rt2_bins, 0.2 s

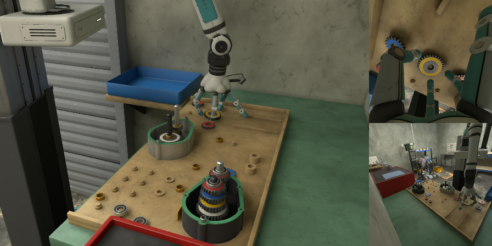R 559 123 39, -6 7 -100, -59 -81 -2, 72, tips 0 -44 147, 113 -36 129, 25 36 146, -26 35 146, -109 -35 133. Base. Camera 527 -1002 527, -6 90 -43, 100 6 0

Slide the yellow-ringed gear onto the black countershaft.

0 128 129 122 128 128 130 139 128 128 128 128 128 128 128 128 128 128 128 128 128 128 128 128 128 128
